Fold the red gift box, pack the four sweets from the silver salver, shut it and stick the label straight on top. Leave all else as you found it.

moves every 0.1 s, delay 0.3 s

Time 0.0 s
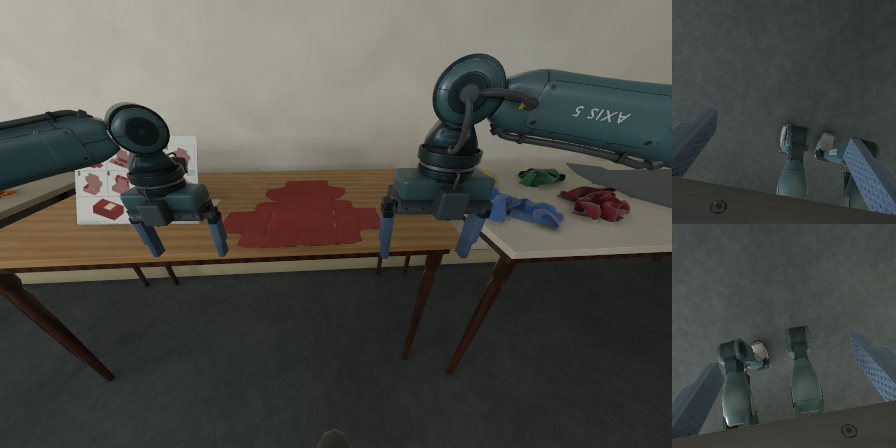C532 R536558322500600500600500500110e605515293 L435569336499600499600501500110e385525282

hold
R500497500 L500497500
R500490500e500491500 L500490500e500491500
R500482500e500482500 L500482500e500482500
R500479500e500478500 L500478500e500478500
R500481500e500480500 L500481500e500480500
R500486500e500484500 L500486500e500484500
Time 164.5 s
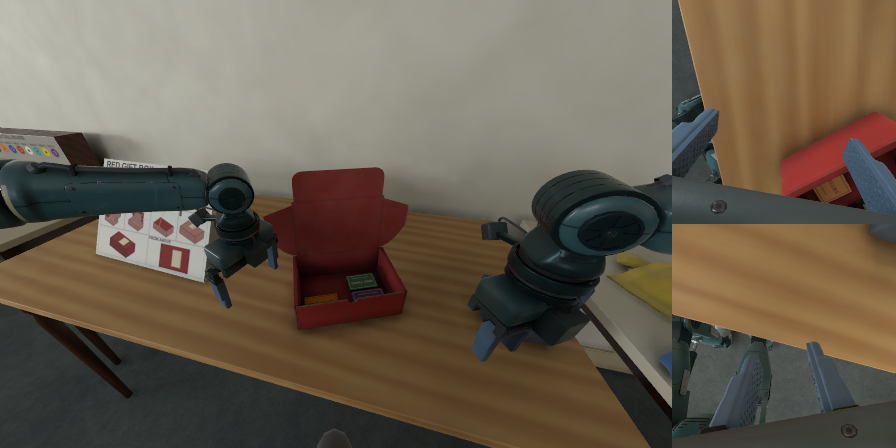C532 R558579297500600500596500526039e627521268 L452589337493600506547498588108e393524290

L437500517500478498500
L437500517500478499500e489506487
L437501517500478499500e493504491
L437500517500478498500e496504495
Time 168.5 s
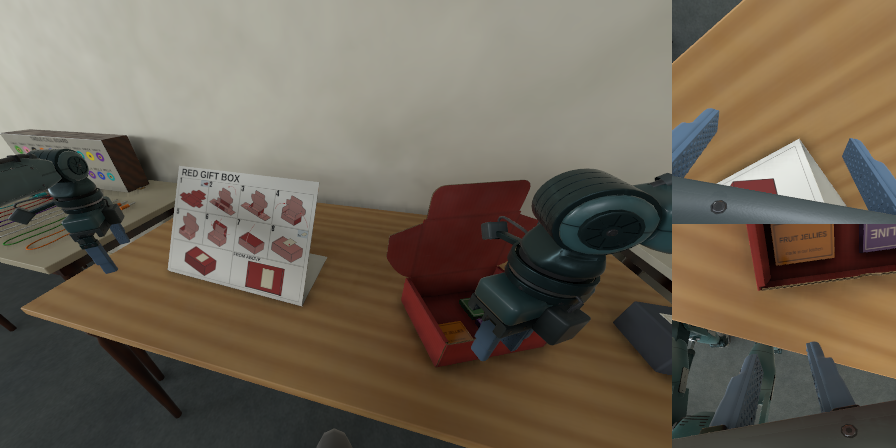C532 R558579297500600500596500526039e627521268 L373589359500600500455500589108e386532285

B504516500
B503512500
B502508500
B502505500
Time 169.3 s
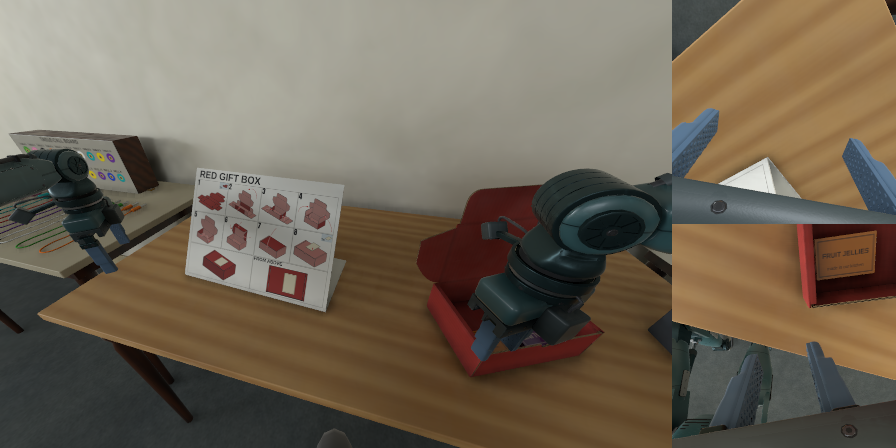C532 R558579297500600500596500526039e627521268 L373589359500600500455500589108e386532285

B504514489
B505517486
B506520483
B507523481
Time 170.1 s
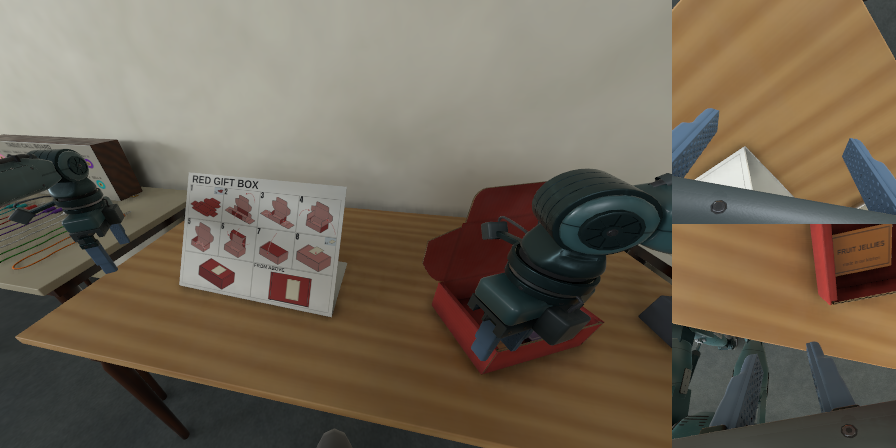C532 R558579297500600500596500526039e627521268 L373589359500600500455500589108e386532285

B511534472
B511536471
B511537470
B511537469
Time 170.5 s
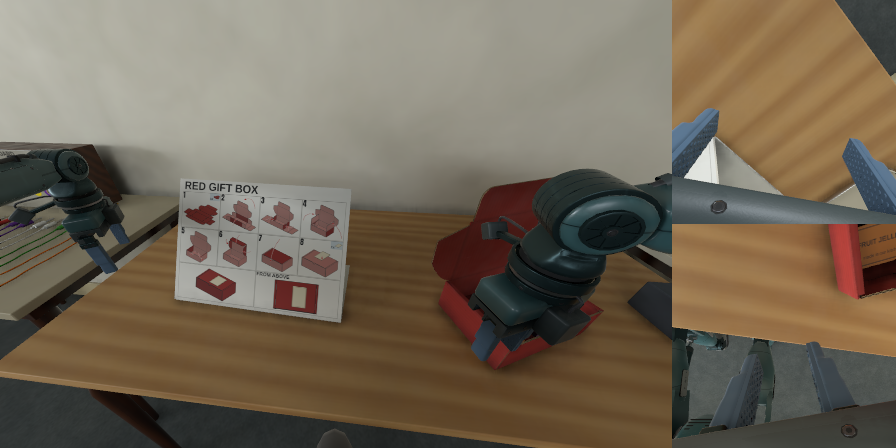C532 R558579297500600500596500526039e628521269 L373589359500600500455500589108e387532283

B512537469
B512538469
B511537469
B511536470
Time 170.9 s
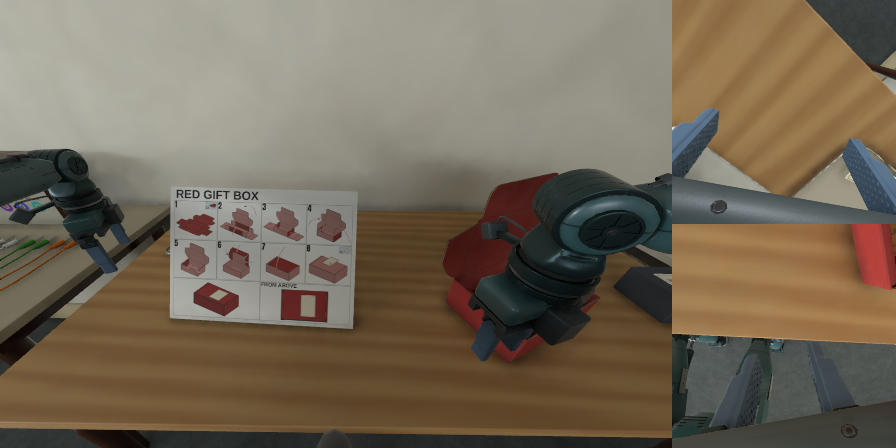C532 R558579297500600500596500526039e627521268 L373589359500600500455500589108e386532285

B511535471
B510534472
B510533473
B509530475
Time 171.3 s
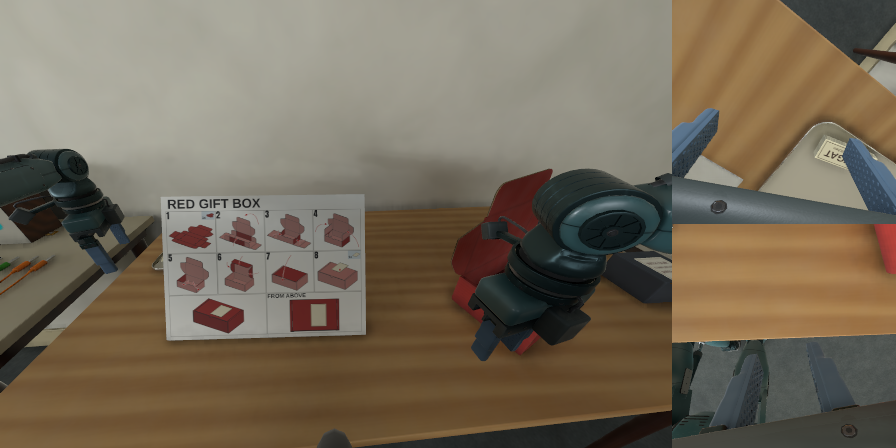C532 R558579297500600500596500526039e627521268 L373589359500600500455500589108e386532285

B508528477
B507525480
B507522482
B506519484
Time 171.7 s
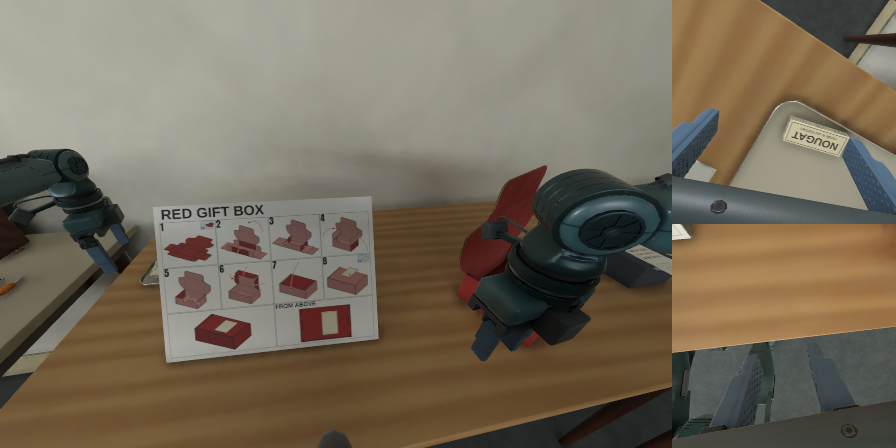C532 R558579297500600500596500526039e627521268 L373589359500600500455500589108e386532285

B505516487
B504513490
B502509492
B501505495
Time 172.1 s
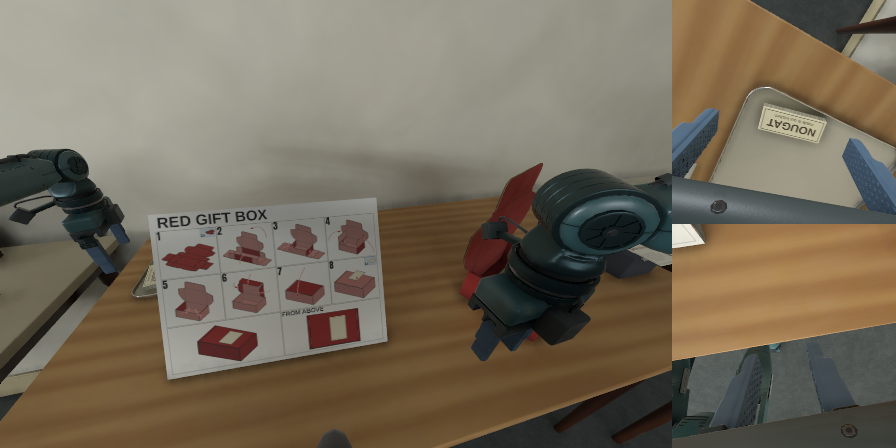C532 R558579297500600500596500526039e627521268 L373589359500600500455500589108e386532285

hold
hold
L501502501
L506511505
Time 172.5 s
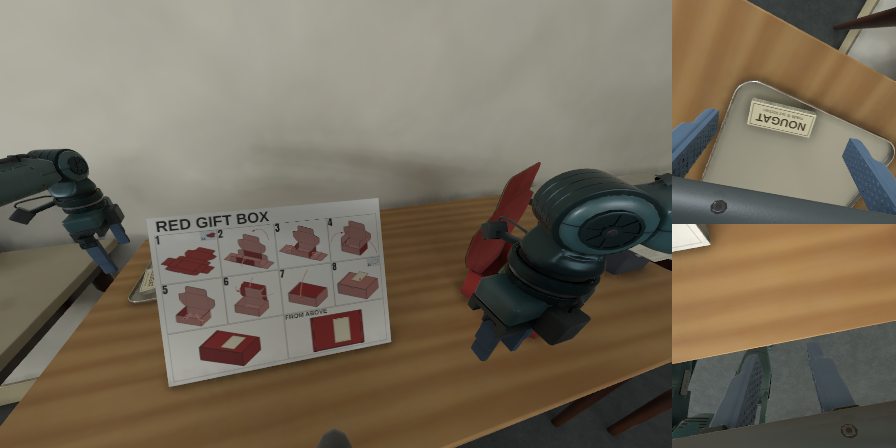C532 R558579297500600500596500526039e627521268 L373589359500600500455500589108e386532285

L511521509500501500500
L513525511
L512523510500501500500
L507514506
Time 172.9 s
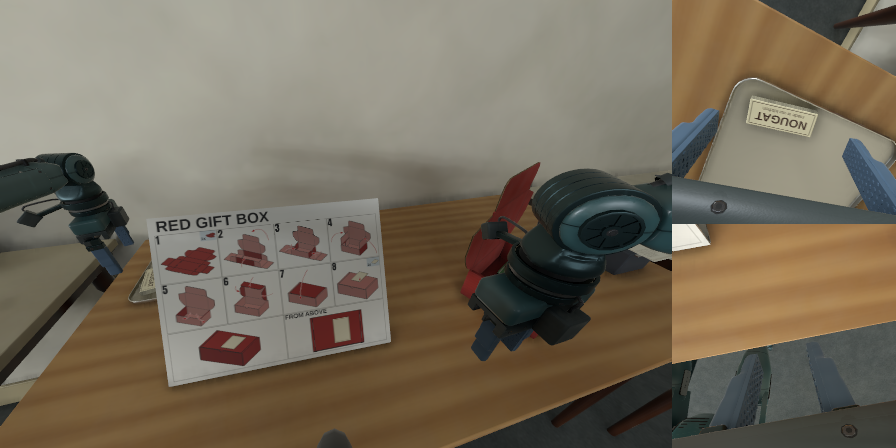C532 R558579297500600500596500526039e627521268 L375594361500600500456500590108e387534287

hold
hold
hold
L500506499500501500500
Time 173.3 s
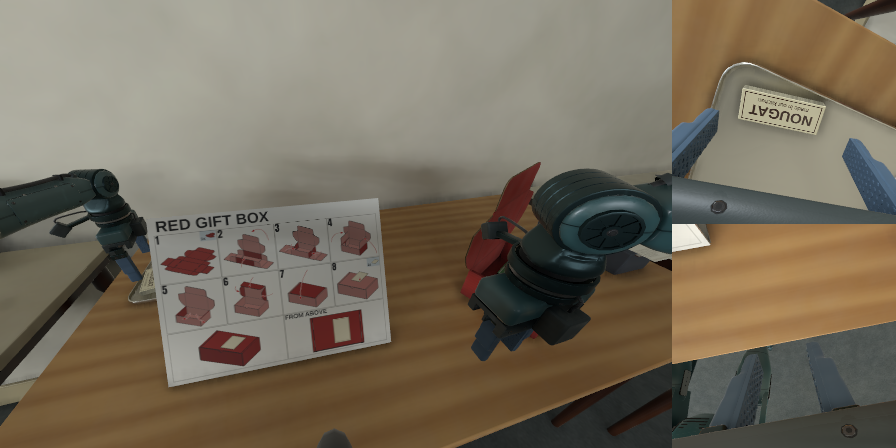C532 R558579297500600500596500526039e627521268 L378600364500600500456500590108e390537290

L499514497
L499521498500501500500
L499524499500501500496
L500522500
L500518500
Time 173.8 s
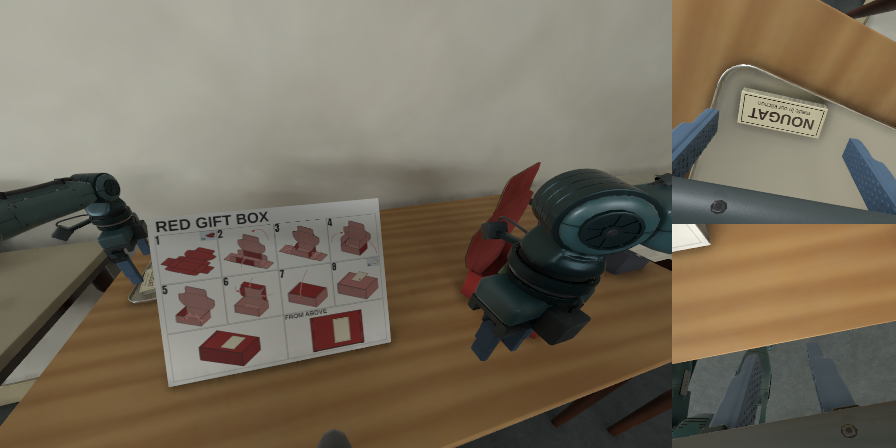C532 R558579297500600500596500526039e627521268 L378603363500600500457500590108e389539289

L500511500500500500496
hold
hold
L500500500500500500496
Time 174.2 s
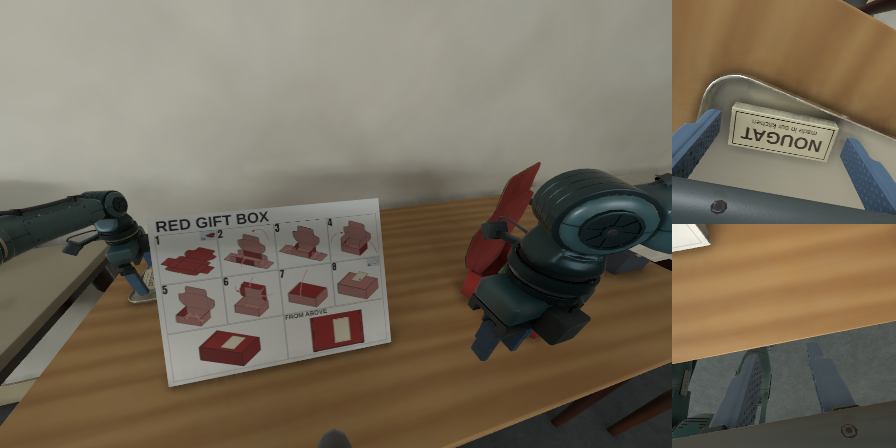C532 R558579297500600500596500526039e627521268 L378613363500600500458500591101e390543290

hold
L500500500500500500496
hold
L500500500500500500496
